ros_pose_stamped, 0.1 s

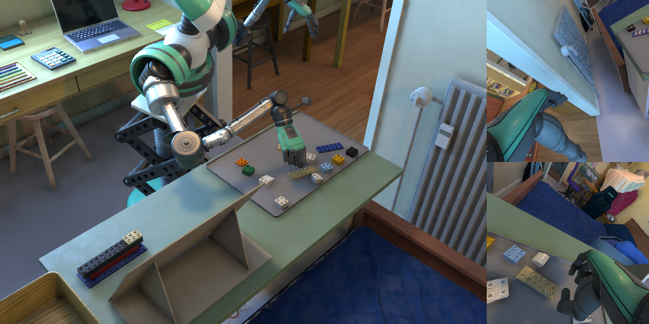R 561 -214 67, 2 -2 -100, 75 -66 3, 14, tips 17 26 107, 17 67 107, 6 44 74, -10 41 66, -22 39 60. L 362 436 212, 0 0 -100, -100 0 0, 96, tips 15 12 123, 21 -106 124, 4 -106 125, -13 -107 122, -28 -104 102. Base. Camera 876 -1442 1115, -29 71 -64, 92 38 1
right_pose: {position: {x: 0.5614, y: -0.2136, z: 0.0665}, orientation: {x: 0.912, y: 0.411, z: 0.003, w: 0.014}}
right_gripper: {position: 0.0143}
right_thumb: {thumb_x: 0.0171, thumb_y: 0.0263, thumb_z: 0.1067}
right_index: {index_x: 0.0175, index_y: 0.0675, index_z: 0.1072}
right_middle: {middle_x: 0.0062, middle_y: 0.0438, middle_z: 0.0739}
right_ring: {ring_x: -0.0099, ring_y: 0.0406, ring_z: 0.0659}
right_little: {little_x: -0.0217, little_y: 0.0390, little_z: 0.0597}
left_pose: {position: {x: 0.3621, y: 0.4365, z: 0.2117}, orientation: {x: 0.707, y: -0.707, z: 0.000, w: 0.000}}
left_gripper: {position: 0.0960}
left_thumb: {thumb_x: 0.0150, thumb_y: 0.0120, thumb_z: 0.1231}
left_index: {index_x: 0.0211, index_y: -0.1057, index_z: 0.1242}
left_middle: {middle_x: 0.0040, middle_y: -0.1062, middle_z: 0.1253}
left_ring: {ring_x: -0.0125, ring_y: -0.1069, ring_z: 0.1215}
left_little: {little_x: -0.0281, little_y: -0.1044, little_z: 0.1022}
base: {forward: 0.0000, left: 0.0000, turn_left: 0.000}

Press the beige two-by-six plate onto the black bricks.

right_pose: {position: {x: 0.5803, y: -0.1867, z: 0.0612}, orientation: {x: 0.912, y: 0.410, z: 0.006, w: 0.015}}
right_thumb: {thumb_x: 0.0171, thumb_y: 0.0262, thumb_z: 0.1067}
right_middle: {middle_x: 0.0062, middle_y: 0.0432, middle_z: 0.0735}
right_ring: {ring_x: -0.0099, ring_y: 0.0407, ring_z: 0.0660}
right_little: {little_x: -0.0215, little_y: 0.0389, little_z: 0.0597}
left_pose: {position: {x: 0.3619, y: 0.4364, z: 0.2119}, orientation: {x: 0.707, y: -0.707, z: 0.000, w: 0.000}}
base: {forward: 0.0000, left: 0.0002, turn_left: 0.000}
